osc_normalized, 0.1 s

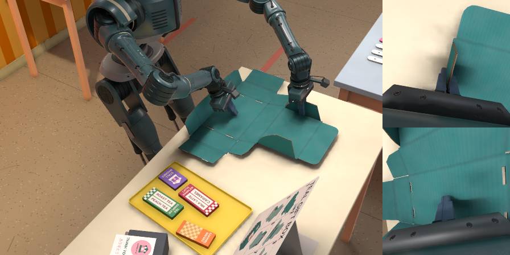R 400 -5 18, 33 32 -89, 11 -95 -30, 0. L 623 107 39, 17 5 -98, -1 -100 -6, 3. Base. Camera 1030 -1201 1179, -42 61 -68, 84 55 -3

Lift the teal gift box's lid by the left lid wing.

[0.000, 0.000, 0.000, 0.000, 0.000, 0.000, 1.00, -0.031, -0.003, 0.024, 0.001, 0.041, -0.003, 1.00, 0.000, 0.000, 0.000]
